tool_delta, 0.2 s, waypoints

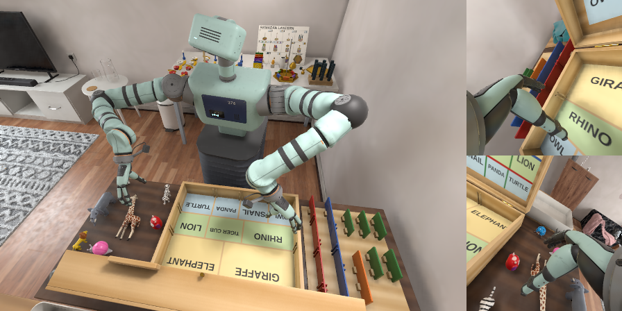R -359 653 457, 27 96 -8, -29 0 -96, 81, tips 13 -10 103, 20 89 104, 5 90 105. L 149 664 340, 0 100 0, -86 0 50, 81, tips 13 10 103, 20 -89 104, 5 -90 105. Base. Camera 818, -1 71 70, 100 1 0

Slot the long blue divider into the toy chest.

R560505503503499490500t500500500i500500500 L500500500499500500500i500500500m500500500 B500500500
